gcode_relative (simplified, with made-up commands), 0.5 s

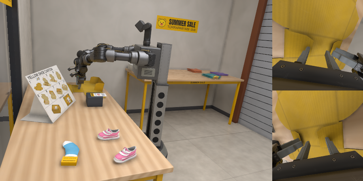R 652 -100 37, -2 48 -88, 21 -86 -47, 52. L 630 -7 38, 19 -44 -88, 20 -86 47, 52. Base. Camera 420 1877 550, -16 -95 -27, -99 14 9

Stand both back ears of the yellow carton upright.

T1 G91 G1 X3.6 Y-11.7 Z0.1 A0.0 B0.0 C0.0 S51.8
T2 G91 G1 X2.3 Y-11.4 Z0.1 A0.0 B0.0 C0.0 S51.9
